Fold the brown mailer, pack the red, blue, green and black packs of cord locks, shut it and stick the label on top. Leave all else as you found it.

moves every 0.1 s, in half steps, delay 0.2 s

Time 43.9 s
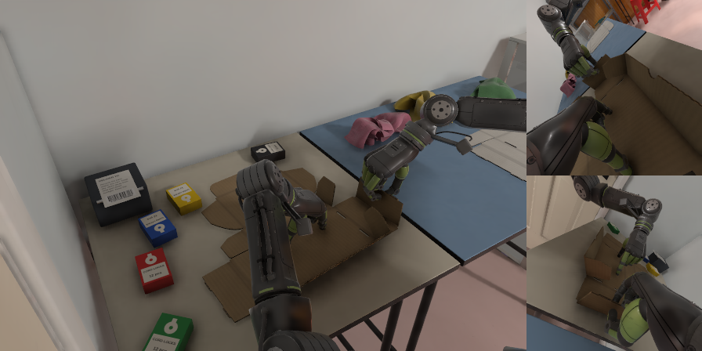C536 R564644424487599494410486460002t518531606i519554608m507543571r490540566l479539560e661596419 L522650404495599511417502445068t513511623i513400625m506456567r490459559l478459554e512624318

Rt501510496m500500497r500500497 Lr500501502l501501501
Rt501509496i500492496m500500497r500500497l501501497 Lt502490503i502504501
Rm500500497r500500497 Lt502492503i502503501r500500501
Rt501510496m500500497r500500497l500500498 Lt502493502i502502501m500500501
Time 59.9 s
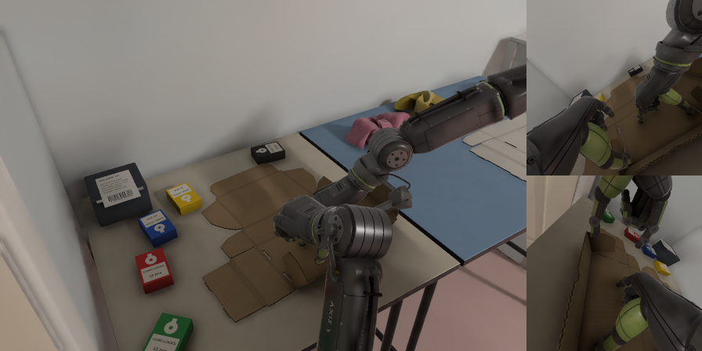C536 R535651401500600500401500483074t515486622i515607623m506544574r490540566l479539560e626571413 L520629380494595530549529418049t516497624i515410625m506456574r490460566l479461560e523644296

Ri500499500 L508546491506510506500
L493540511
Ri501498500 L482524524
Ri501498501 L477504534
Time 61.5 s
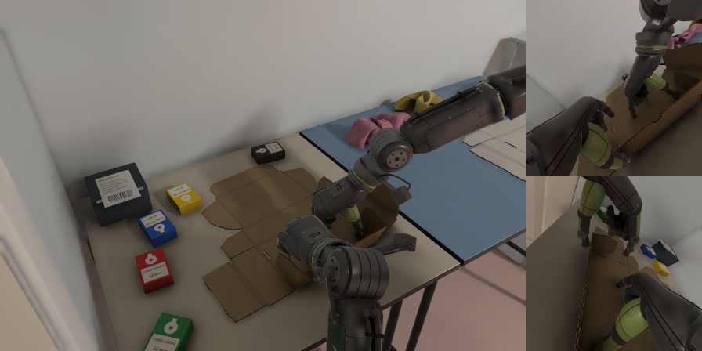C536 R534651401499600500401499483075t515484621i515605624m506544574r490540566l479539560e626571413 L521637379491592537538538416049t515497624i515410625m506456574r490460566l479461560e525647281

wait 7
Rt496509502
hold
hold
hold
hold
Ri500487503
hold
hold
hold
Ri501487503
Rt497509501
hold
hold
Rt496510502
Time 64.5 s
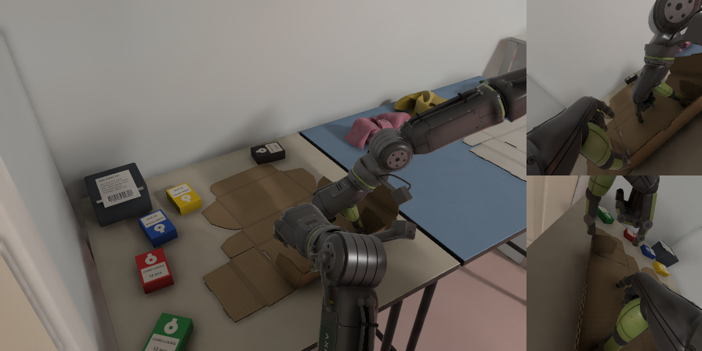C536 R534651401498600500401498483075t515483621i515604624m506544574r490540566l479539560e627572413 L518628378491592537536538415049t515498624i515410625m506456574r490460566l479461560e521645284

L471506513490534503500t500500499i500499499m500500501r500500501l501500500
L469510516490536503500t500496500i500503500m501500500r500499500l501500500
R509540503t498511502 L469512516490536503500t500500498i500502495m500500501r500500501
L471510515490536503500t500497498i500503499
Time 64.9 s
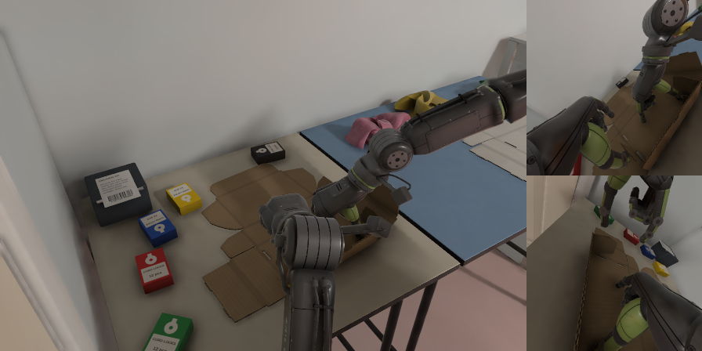C536 R534651401498600500401498483075t515483621i515604624m506544574r490540566l479539560e627573414 L513627380497595532515532407046t516495624i515411625m506456574r490460566l479461559e513638284

L471510515490536503500t500490500i500509500m500500498r500500498l500500499
L469512516490536503500t500501498i500501495m499500500r500499500l500500501
Rt498510502 L471512515490536503500t500501493i500499492m500500501r500500501l500500501
L471512515490534503500m500500501r500500501
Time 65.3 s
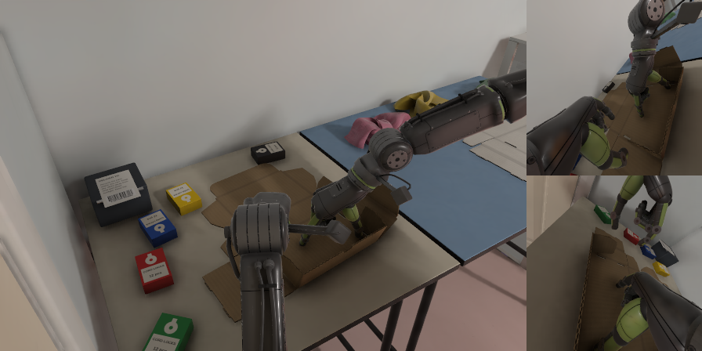C536 R534651401498600500401498483075t515484621i515604624m506544574r490540566l479539560e627573414 L507629382502597526488526404035t515488623i515420623m506456573r490460565l479461559e506631285

L471510515490534503500t500499497i500499500
L471512515490536503500t500493499i500507499m500500498r500500498l500500498
L471512515491536505500t500498495i500503496m501500500r499500500l500500499
L471512515491536505500t500498499i500502500m500500499r499500500
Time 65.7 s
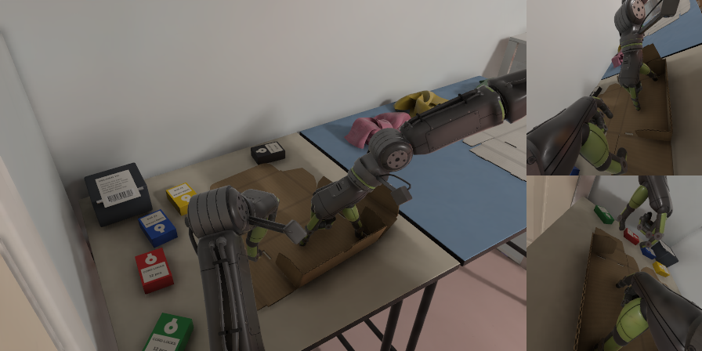C536 R534651401498600500402498483075t515483621i515604624m506544574r490540566l479539560e627573414 L501631384506598518463519409038t516490617i515417617m506456574r490460566l479461560e503626291

L471512515490534503500t499504498i499496499m500500501r500500501l500500501
L470516520490532503500t500498497i500500499
Rt498511502 L467528529492526502500t500491498i501509497m500500499r500500498l500500499
L464544538496518501500t500498495i500502495m500500501r500500501l501500500
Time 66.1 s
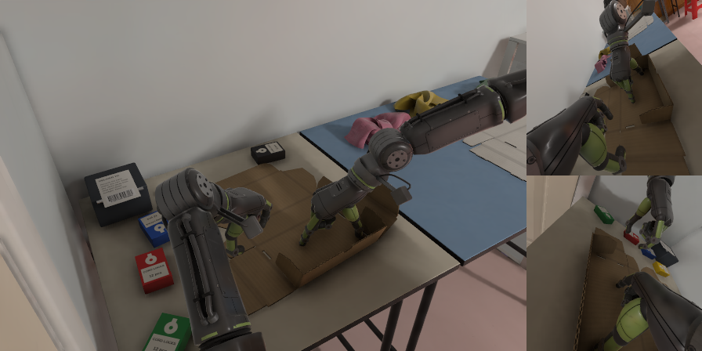C536 R534651401498600500402498483075t515483621i515604624m506544574r490540566l479539560e627573414 L495634387507599510440512421035t515488614i515419615m506456574r490460566l478461559e500619301

L458560548t500497499i500503499m500500499r500500499l501500499
Rt498511503 L459568550t500505499i500494499m500500501r500500501l501500500
L469564541t500501500i500500499
Rt498512503 L479552527499500502500t500503499i500497498l500500501
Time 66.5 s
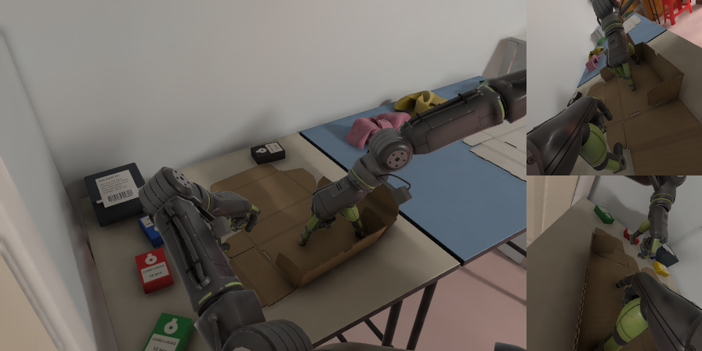C536 R534651401498600500402498483075t515484621i516604624m506544574r490540566l479539560e627573414 L487644395507600507431510428028t515483610i516423611m506456574r490460565l479461559e502612314

L490536514t500499500i500501500m500500499
L497520505t500501499i500499499m499500500
Lm499500500
Ri500488503 Lt500501499m500500501
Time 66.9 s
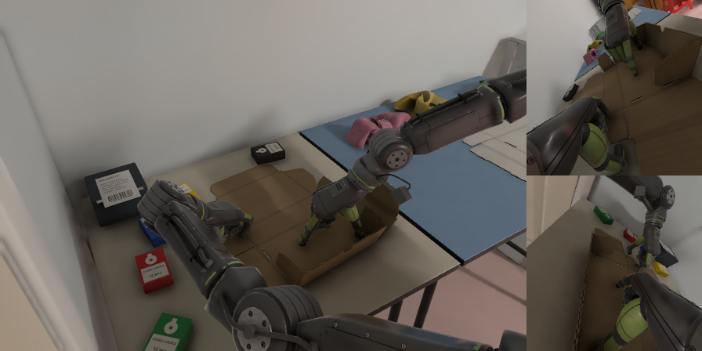C536 R534651401498600500402498483075t515483621i516603624m506544574r490540566l479539560e627573414 L484653400506600506431509428031t516485609i516421610m506456574r490460566l479461560e505608323

hold
hold
L501506504
L506506506t501501501
Rt498512503 L514506510
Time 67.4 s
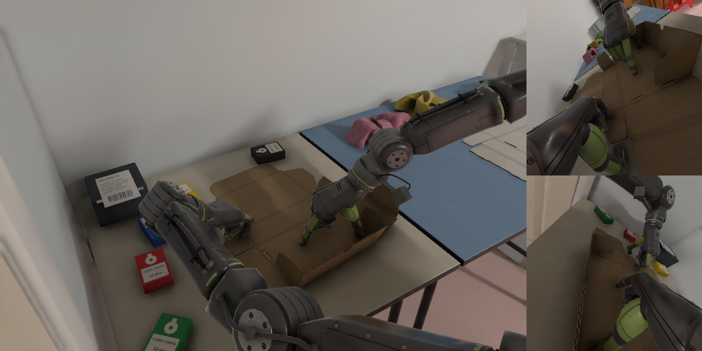C536 R534651401498600500402498483075t515483621i515603624m506544574r490540566l479539560e627573414 L484653400505600506431508428032t515485607i516421609m506456575r490460566l479461560e505608323

L517508514
L514508512
L514508510
L514510510t501498501
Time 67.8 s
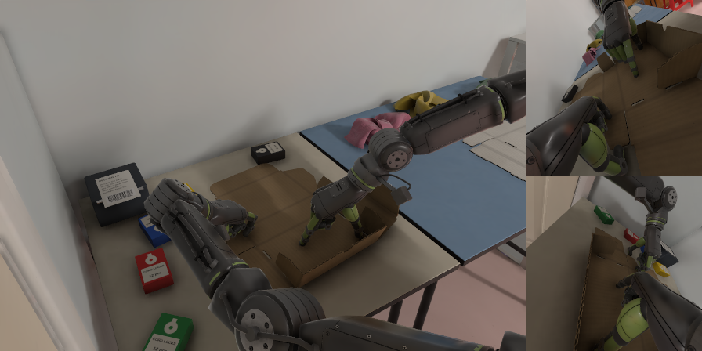C536 R534651401498600500402498483075t515483621i515603624m506544574r490540566l479539560e627573414 L486653401505600506431508428033t515487608i516421609m506456575r490460566l479461560e506609323

Rt498512503 L511510509
Rt498512502 Lt501496500
Rt498511502
Lt502495499
Ri501488503 L511506509t502494499
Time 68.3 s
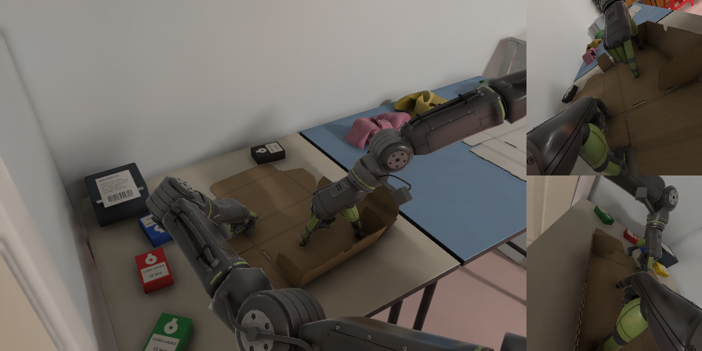C536 R534651401498600500402498483075t515483621i515603624m506544574r490540566l479539560e627573414 L486653402505600506431507428035t515489609i516421609m506456575r490460566l479461560e506609324

L512500511
Ri502488503 L517486514t502493499
L520468517t502493498
L525456520503500497500t503491497
L532456522505500494500t503492498i500501499
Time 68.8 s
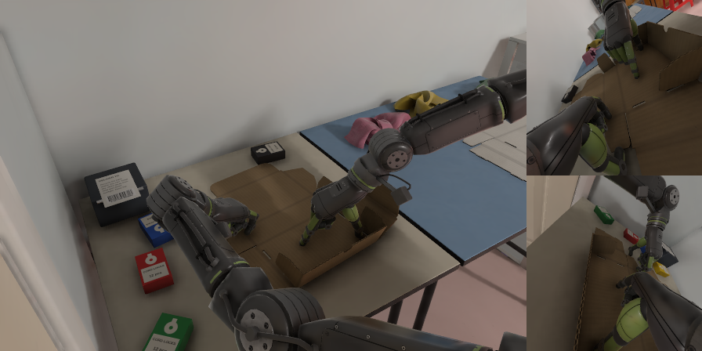C536 R534651401498600500402498483075t515483621i515603625m506544574r490540566l479539560e628573414 L487652402505600505431507428035t514489610i516421609m506456575r490460566l479461560e506609324

L539464526506500492500t502494500i500502500m500500499
Rt497512503 L543474531506498492500t502493500i500504499m500500498r500500498l500500498
L545490532509498489500m500500497r500500497l500500497
L545510532512500486500t502493499i500503498m500500497r500500497
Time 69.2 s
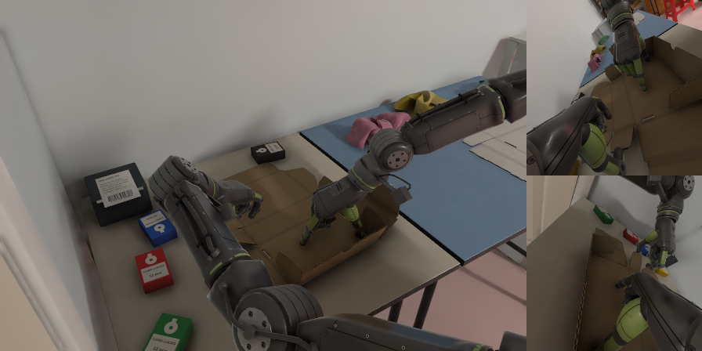C536 R534651402498600500401498483075t515483621i515603625m506544574r490540566l479539560e628573414 L490641404507599508431511428035t513489609i516422608m506456575r490460566l479461560e506608324

L542532529517500480500t503492498i501504498m500500497r500500497l501499498
Rt498512503 L538550528520500477500t502495499i501505499m500500497r500499498l501499498
L530556524521500475500t501505501i500499501m500500504r500500502l500500502
L530540524524500476500t501505500r500501503l500500502
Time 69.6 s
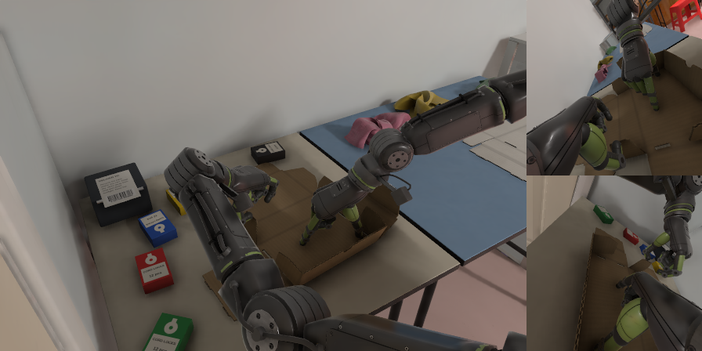C536 R534651401498600500401498483075t515484621i515603624m506544574r490540566l479539560e627573414 L500638411515597518432523430020t515476606i517426607m506456571r490460563l479461557e508611325

L524532518518498484500t501505501m500500504
L516526512512500490500t501503500r500500502l500500502
L501506504501500498500
Rt497511502 L490488495491500505500
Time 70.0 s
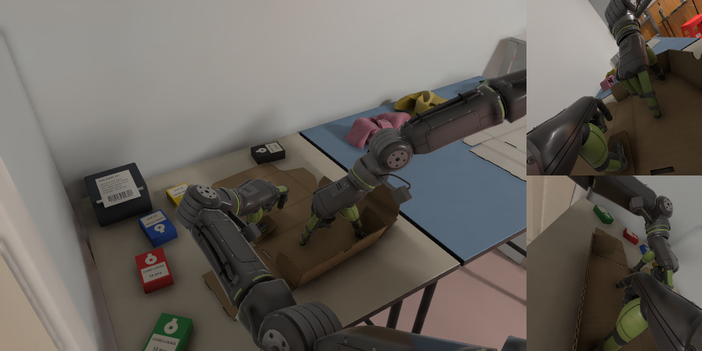C536 R534651402498600500401498483075t516483621i516603625m506544574r490540566l479539560e627573414 L507647416529590531438543435025t517482606i517426607m506456574r490461565l479460558e513620324

L477476486483500514500
L464470478479500521500t499500500i500501500
Rt497510502 L456478472478500524500t499499500
L458490473479500525500t499495499i500505499m500500498r500499498l501500499
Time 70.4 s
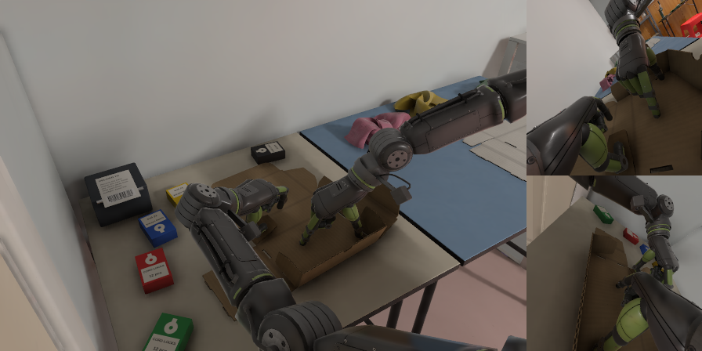C536 R534651402498600500401498483075t516484621i515603624m506544574r490540566l479539560e627573414 L505646414526593527436538433027t517483606i517426608m506457574r490460566l478460559e512618324

L466500477482502529500t500492499i501508498m500500497r500500497l501500497
L476504484486502529500t501495500i501505500m500500501r500500501l500501500
L484506490489502526500t501491501i500504501m500500502r500500502
L490504495493502519500i500503502
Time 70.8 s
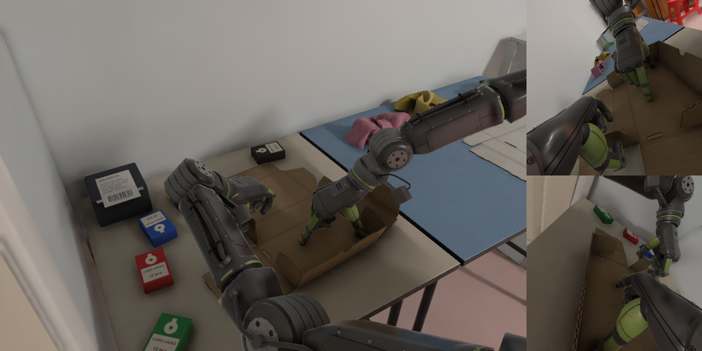C536 R534651402498600500401498483075t516483621i515603625m506544574r490540566l479539560e627573414 L495643407504599512430512429018t516477606i517432606m506456572r490460564l479460558e507612323

L493502498497502509500t500495500i500504500
Lt500500499i500503500
L498502501498500501500t501500500
Lt500501500
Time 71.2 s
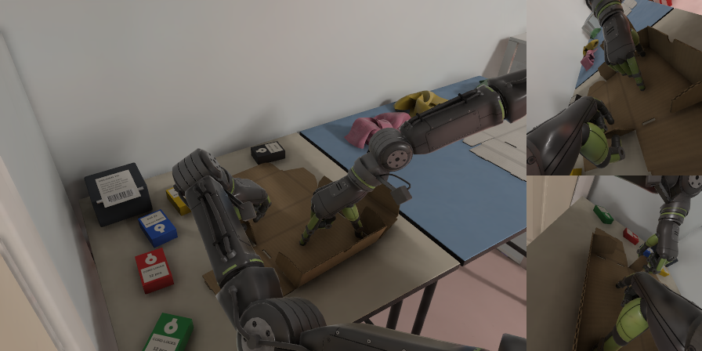C536 R534651402498600500401498483075t516483621i515603625m506544574r490540566l479539560e627573414 L493644406493599508429501430009t517470607i517435608m506457574r490460566l478461559e506612322

Lt500498499i501504498m500500499r500500499
Lt500496500i501505500m500499500r499500500
Lt500496500m500499500r499500500
Lt500497501i500504501m500500501r500500501
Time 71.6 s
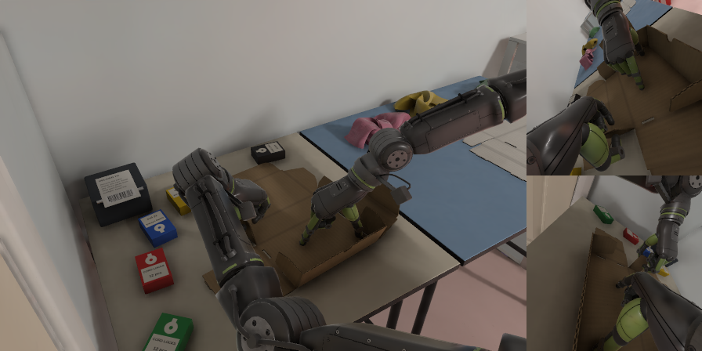C536 R534651402498600500401498483075t516483621i515603625m506544574r490540566l479539560e627573414 L493644405493599507429500430008t518470606i518437607m506457574r490460566l478461559e506612322

Lt500500501i500505500r501500500
Ri501488503 Lt500503500i500505500
Li501505500
Lt500498499i500501499
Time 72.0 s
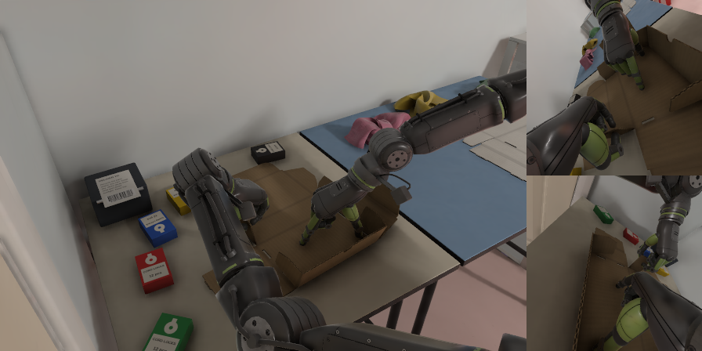C536 R534651402498600500401498483075t516483621i515603625m506544574r490540566l479539560e627573414 L493644405493599507429500430002t517467607i518443608m506456574r490460566l478461559e506612322

Lt501493497i501504497m500500498r500500498l501499499
Lt500495500i500502500m500500499r499500500l501500500
Lt500499499i500501500
Lt501495497i501504498m500500498r500500498l500500499
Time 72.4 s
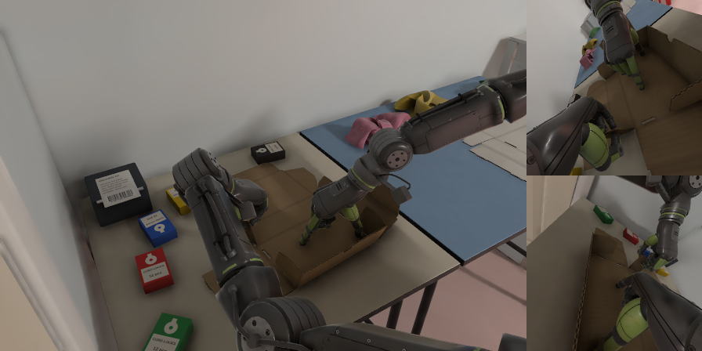C536 R534651402498600500401498483075t516483621i515603625m506544574r490540566l479539560e627573414 L493644405493599507429500430000t518466606i519447607m506456574r490460566l479461559e506612322

Lt501491495i502507495m500500497l500500497
Lt501490495i501507495m500500497r500500497l501500497
Lt501489495i500508496m500500497r500500497l501499497
Lm500500497r500500497
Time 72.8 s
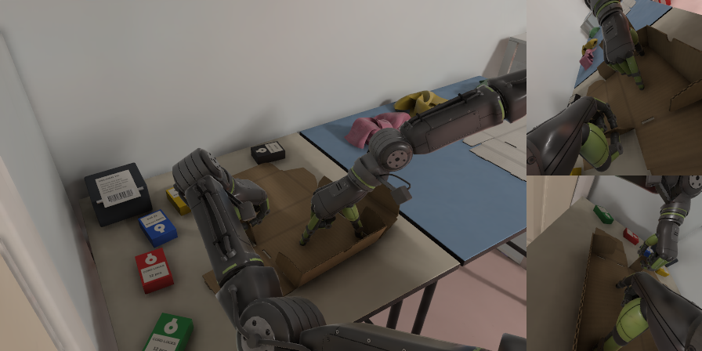C536 R534651402498600500401498483075t516483621i515603625m506544574r490540566l479539560e627573414 L493644406493599507429500430000t518465606i523450606m506455572r490460563l479461557e506612322

L499500502m500500497r500500497l500500498
Rt497509502 Lm500500497r500500497l500500498
Lt503489494i502509494m500500497l500500498
L496500501501500502500
